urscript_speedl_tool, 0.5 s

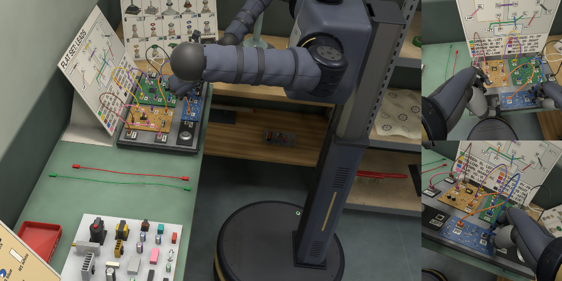R 5 1058 1499, -7 96 -26, -99 -4 12, 0, tips 15 37 124, 17 55 126, 7 45 63, -10 43 56, -22 41 51. L -22 943 1347, 18 84 51, 95 -29 13, 21, tips 17 -21 106, 17 -72 108, 7 -44 74, -10 -40 66, -21 -39 60. Base. Camera 1899, 5 65 76, 100 -7 0

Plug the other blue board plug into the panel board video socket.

speedl(in_tool([-0.003, 0.001, 0.015, -0.13, 0.00, 0.07]), a=5) # right
rq_move(255) # right
set_thumb([0.000, 0.000, 0.000]) # right
set_index([0.000, 0.000, 0.000]) # right
set_middle([0.000, 0.000, 0.000]) # right
set_ring([0.000, 0.000, 0.000]) # right
set_little([0.000, 0.000, 0.000]) # right
speedl(in_tool([0.000, 0.000, 0.000, 0.00, 0.00, 0.00]), a=5) # left
rq_move(198) # left
set_thumb([0.000, 0.000, 0.000]) # left
set_index([0.000, 0.000, 0.000]) # left
set_middle([0.000, 0.000, 0.000]) # left
set_ring([0.000, 0.000, 0.000]) # left
set_little([0.000, 0.000, 0.000]) # left
set_base([0.000, 0.000, 0.000])
